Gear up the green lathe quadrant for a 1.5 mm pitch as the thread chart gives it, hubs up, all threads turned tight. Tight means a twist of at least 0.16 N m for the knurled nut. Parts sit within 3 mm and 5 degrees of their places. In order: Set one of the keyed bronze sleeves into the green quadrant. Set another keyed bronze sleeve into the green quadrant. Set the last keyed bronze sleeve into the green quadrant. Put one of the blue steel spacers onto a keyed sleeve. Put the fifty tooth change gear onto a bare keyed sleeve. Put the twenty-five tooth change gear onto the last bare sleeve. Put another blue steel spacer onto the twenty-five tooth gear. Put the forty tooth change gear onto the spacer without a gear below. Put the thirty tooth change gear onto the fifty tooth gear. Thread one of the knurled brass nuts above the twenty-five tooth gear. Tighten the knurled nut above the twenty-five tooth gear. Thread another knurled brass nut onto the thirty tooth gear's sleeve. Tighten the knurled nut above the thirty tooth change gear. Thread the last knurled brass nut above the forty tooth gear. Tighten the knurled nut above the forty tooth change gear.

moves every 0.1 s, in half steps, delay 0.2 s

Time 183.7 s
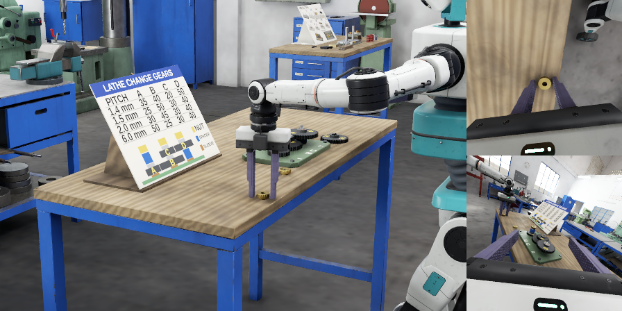C515 R604604817411507455455478587128e701643798 L522647681500600500597500477031e575571629

L500496500
L500482500
L500462500
L500442500
L500430500
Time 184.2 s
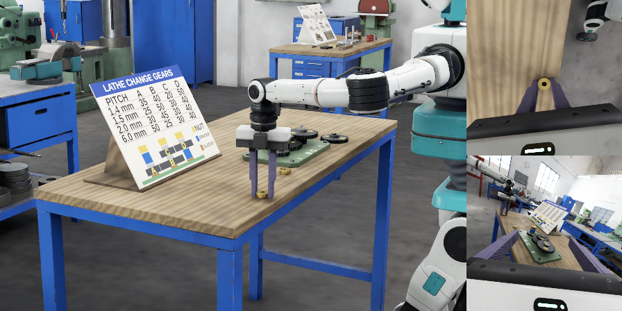C515 R604604817411507455455478587128e701643798 L522645681500600500597500477031e576570629

L500438500
L500458500
L500480500
hold
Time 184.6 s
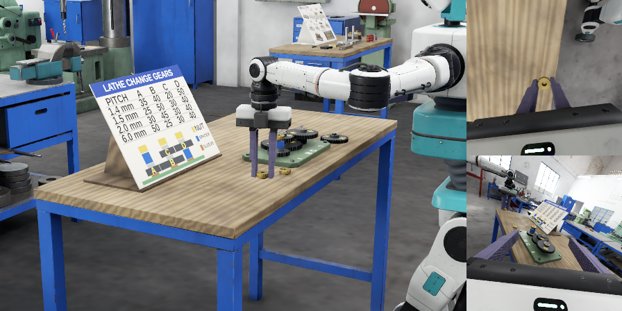C515 R604604817411507455455478587128e701643798 L522631681500600500597500477031e576568629

hold
hold
L503498520500492500500
L507496543500484500500e481496515
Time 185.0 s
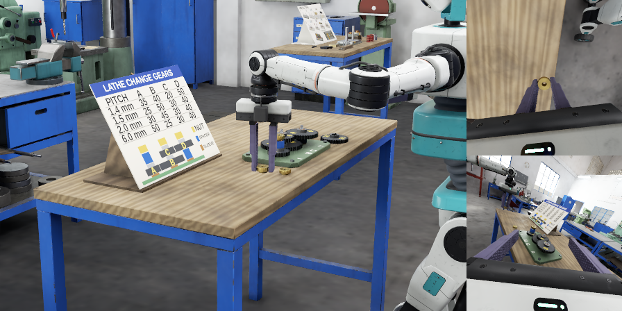C515 R604604817411507455455478587128e701643798 L522630681500600500597500477031e576568629

L514494567500478500500e470496526
L519494587500472500500e460500538
L522494598500466500500e453502549
L522492602500466500500e450500557
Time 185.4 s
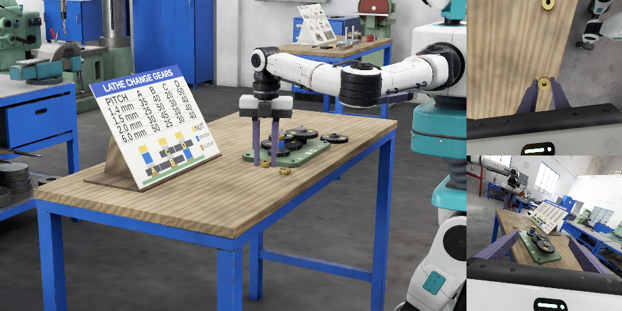C515 R604604817411507455455478587128e701642797 L525629695500600500600500493031e569568635

L522492604500466500500
L522492604502464500500
L522492604502464500500
L522492604502464500500
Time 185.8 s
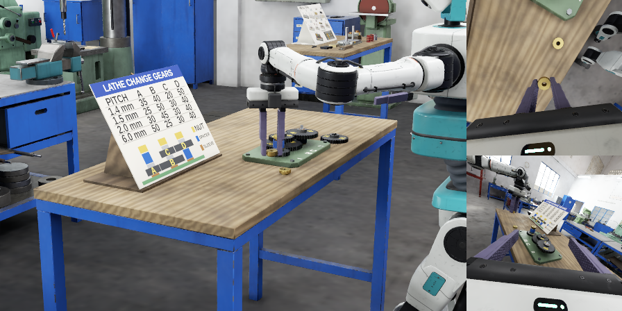C515 R604604817411507455455478587128e701643798 L530627718500600500598500520031e558568649

L522492604500464500500
L522492602500464500500
L522494604502464502500
L522494604502464502500e480490591
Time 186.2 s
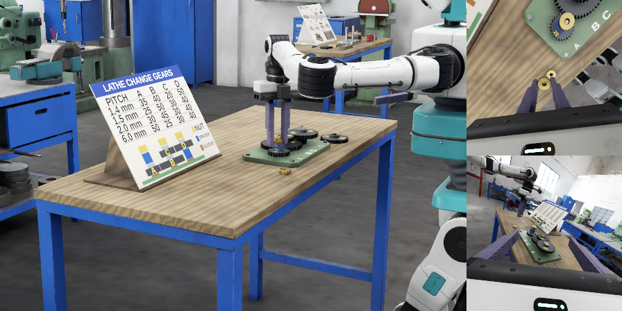C515 R604604817411507455455478587128e701643798 L535626740501600499589500545031e550568668

L522492602502464500500
L522492604502466500500
L522492604502466500500
L522492604502464502500
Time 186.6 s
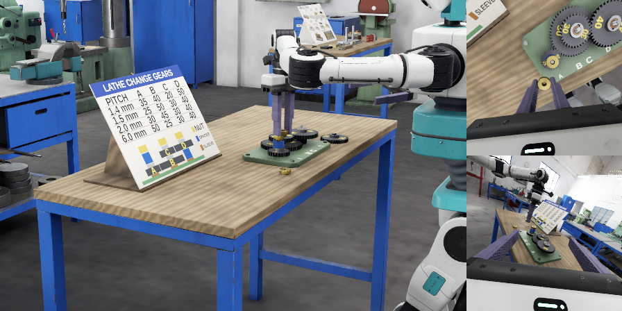C515 R604604817411507455455478587128e701643798 L540624763501600500574500568031e548567689

L520492599502466502500
L519494589500470500500
L514496569500476500500
L509496547502484502500
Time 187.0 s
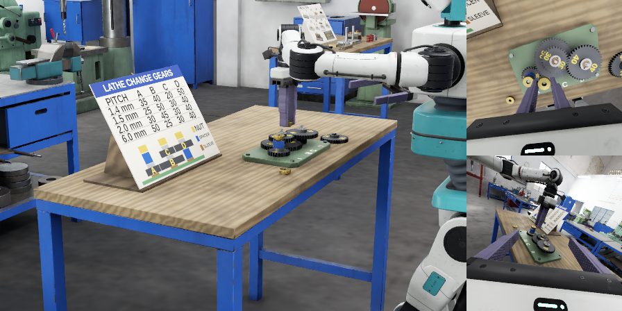C515 R604604817411507455455478587128e701643798 L544623785501600499554500584031e551565711

L503498522502492502500
hold
hold
hold
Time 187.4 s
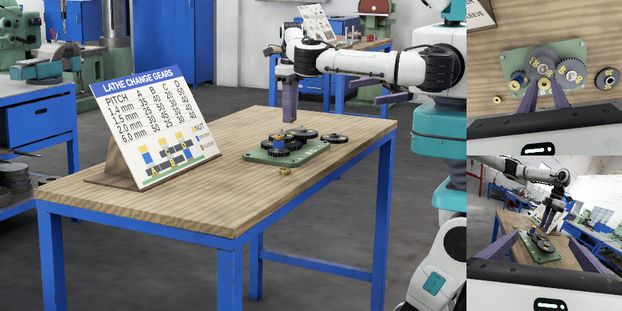C515 R604604817411507455455478587128e701643798 L546622791500600500547500588031e553564717

L488504507
L473510512
L473516512
L479520511
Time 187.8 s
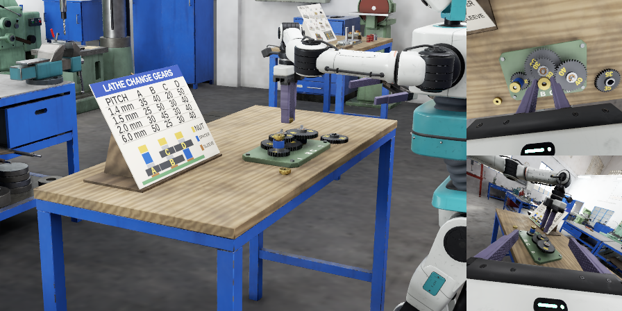C515 R604604817411507455455478587128e701643798 L543623792500600500547500588031e554565719

L490522507
L496520502
L498516500
L500514500
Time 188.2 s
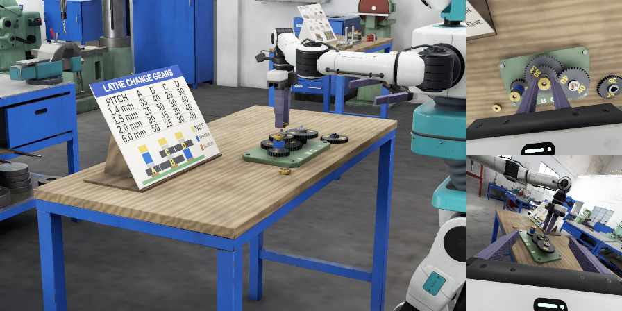C515 R604604817411507455455478587128e701643798 L540628794500600500547500588031e555567721

L500508500
hold
hold
L498502500500514500500
L498502500500532500500
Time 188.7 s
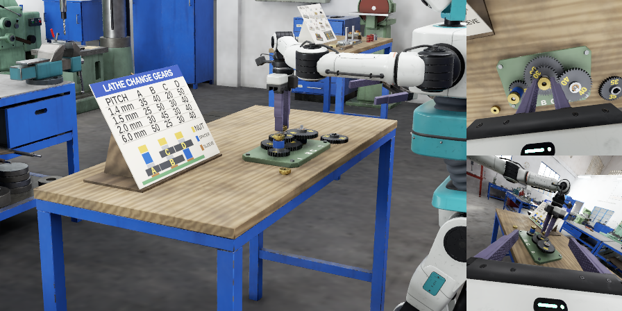C515 R604604817411507455455478587128e701643798 L540629794500600500547500588031e555568720

L498502500500562500500
L498502500500590500500
L498502500500602500500
L498502500500606500500
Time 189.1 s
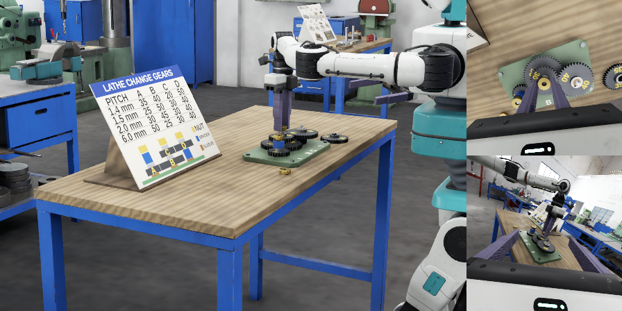C515 R604604817411507455455478587128e701643798 L540629794500600500575500566031e555567721

L498502500500606500500
L498502500500604500500
L498502500500604500500
L498502500500606500500
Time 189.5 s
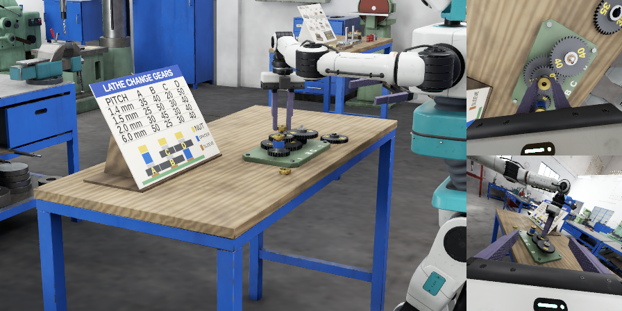C515 R604604817411507455455478587128e701643798 L540629794500600500600500493031e555567721

L498502500500606500500
L498502500500606500500
L498502500500604500500
L498502500500604500500
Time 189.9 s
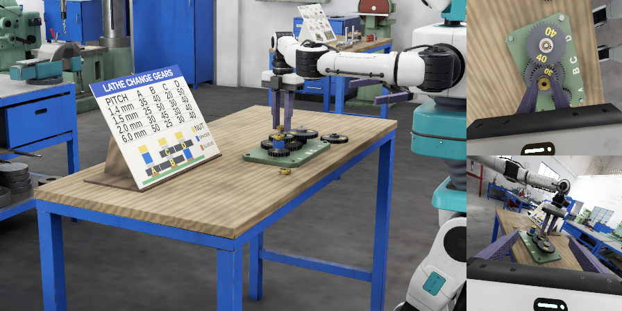C515 R604604817411507455455478587128e701643798 L540630794500600500564500423031e555567720

L498502500500606500500
L498502500500606500500
L498502500500606500500
L498502500500604500500
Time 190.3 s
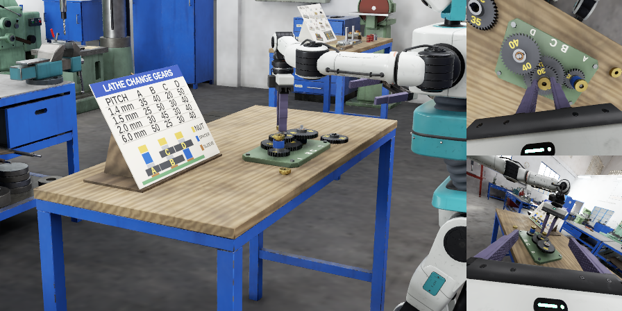C515 R604604817411507455455478587128e701643798 L540630794500600500490500401031e555566720

L498502500500604500500
L498502498500598500510
L498502498500564500508
L498502498500526500500
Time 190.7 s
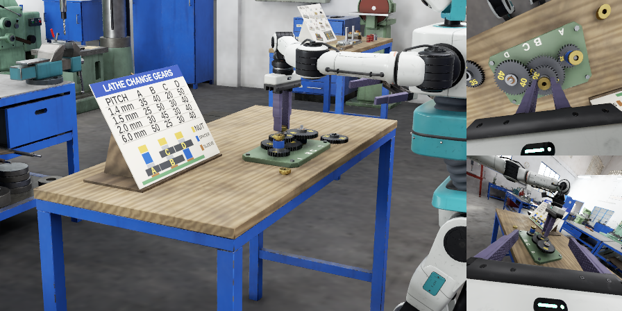C515 R604604817411507455455478587128e701643798 L540630794500600500422500437031e554566720

hold
hold
hold
hold
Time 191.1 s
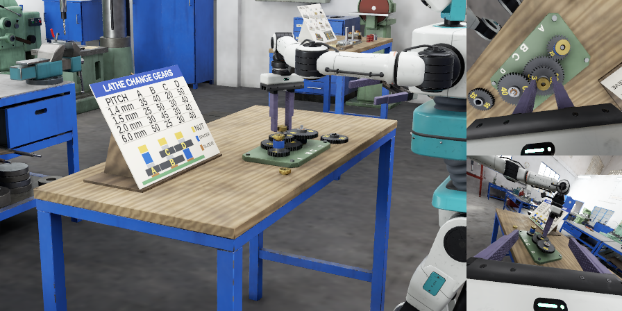C515 R604604817411507455455478587128e701643798 L540630794500600500411500454039e554566720

hold
L500500502500456500500
L500500502500412500500
L500500500500396500500
L500500500500396500500
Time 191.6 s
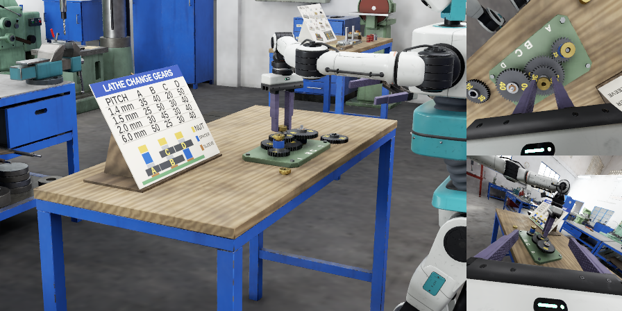C515 R604604817411507455455478587128e701643798 L540630794500600500431500428039e554566720

L500500500500396500500
L500500500500394500500
L500500500500394500500
L500500500500396498500
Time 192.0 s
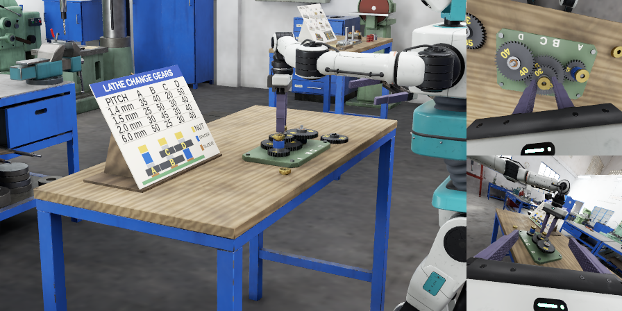C515 R604604817411507455455478587128e701643798 L539630794500600500503500400039e555566720

L500500500500396500500
L500500498500396500500
L500500500500396500500
L500500500500396500500
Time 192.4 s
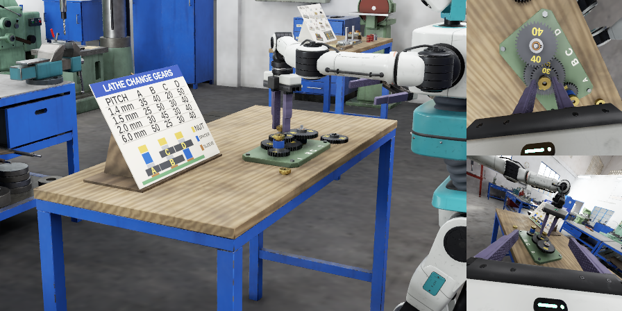C515 R604604817411507455455478587128e701643798 L540630794500600500573500432039e555567721

L500500500500396500500
L500500500500394500500
L500500500500394500500
L500500500500396502500
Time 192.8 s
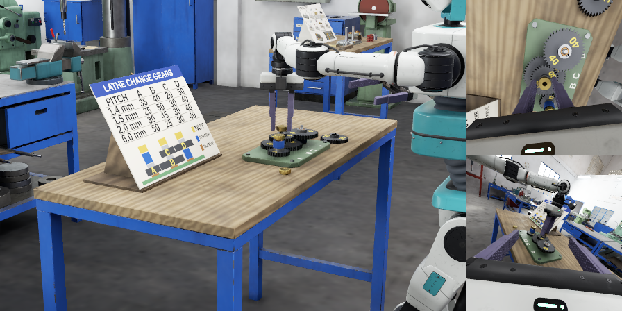C515 R604604817411507455455478587128e701643798 L539630794500600500600500505039e555567721

L500500500500396502500
L500500500500396500500
L500500500500396500500
L500500500500396500500
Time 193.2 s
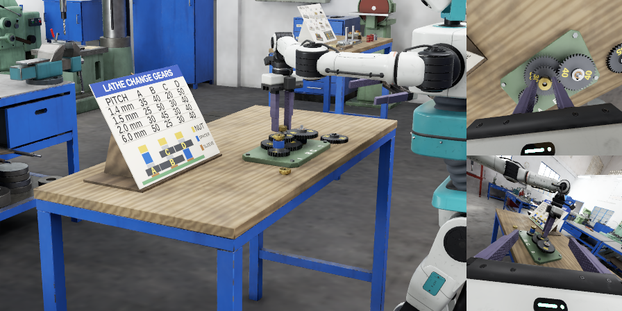C515 R604604817411507455455478587128e701643798 L540630794500600500559500581039e555567720

L500498500500396500500
L500498500500396500500
L500500500500394500500
L500502500500394500500
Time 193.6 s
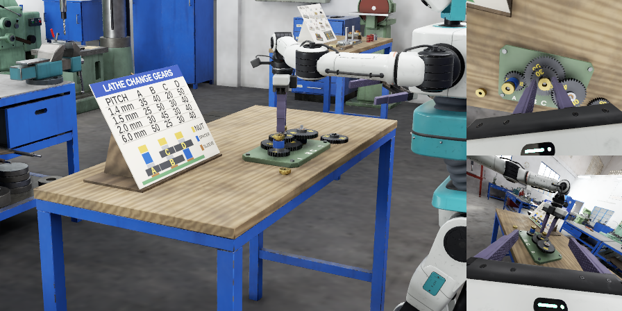C515 R604604817411507455455478587128e701643798 L540630794500600500493500600039e555567720

L500500500500396500500
L500500500500396500500
L500500500498396500500
L500500500498402500481
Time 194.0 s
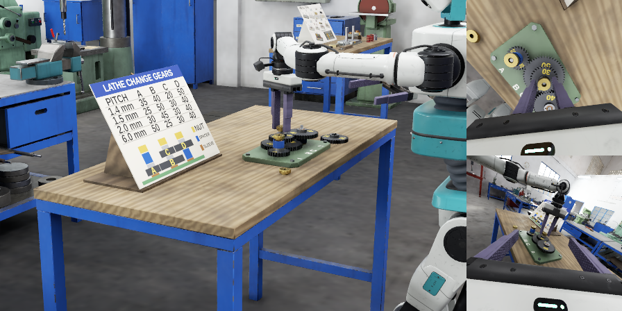C515 R604604817411507455455478587128e701643798 L540630794500600500424500565039e554568720

L500500500500438500500
L500500500500476500500
hold
hold
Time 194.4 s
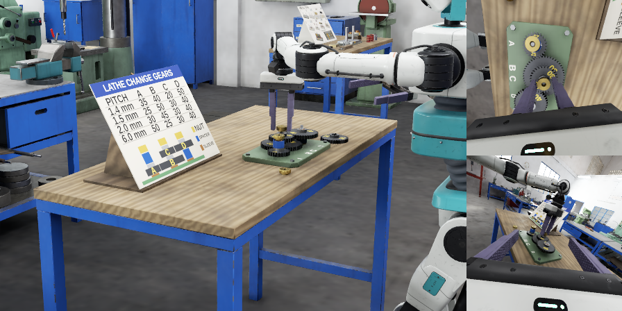C515 R604604817411507455455478587128e701643798 L540630794501600500402501522032e555568720

hold
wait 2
L498500502500544502500
L498500502502588502500
L498500502502604500500
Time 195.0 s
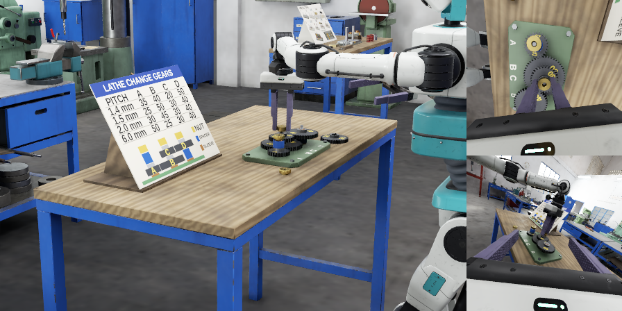C515 R604604817411507455455478587128e701643798 L540630794500600500406500534031e555568721

L498500500500604500500
L498500500500604502500
L500500500500606500500
L500500500500606500500
